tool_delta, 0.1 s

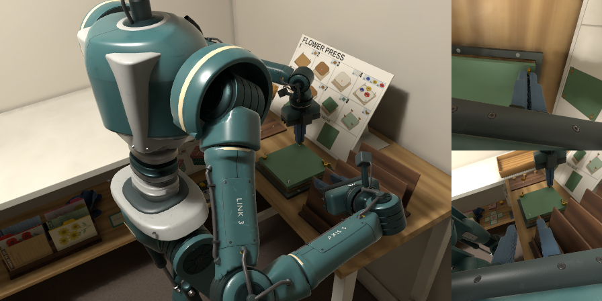R 180 609 675, -29 38 88, 95 -1 32, 32. L 175 734 1026, 0 100 1, 94 0 34, 2. Base. Camera 793, -5 60 80, 100 9 0

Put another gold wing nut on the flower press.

R500500500 L500500503500500534498 B500500500
